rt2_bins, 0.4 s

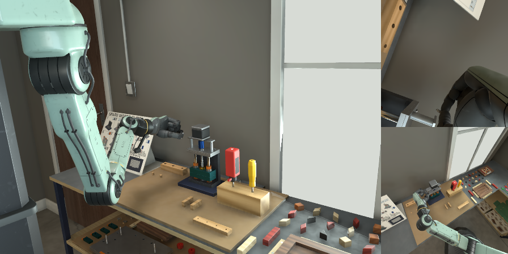R 675 243 244, 67 -68 -31, 73 68 9, 0, tips 22 46 129, 25 62 131, 8 54 78, -13 50 69. Base. Camera -233 -786 641, 66 71 -26, 72 -69 -6

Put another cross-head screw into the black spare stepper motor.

0 144 107 145 100 95 121 254 128 128 128 128 128 128 128 128 128 128 128 128 128 128 128
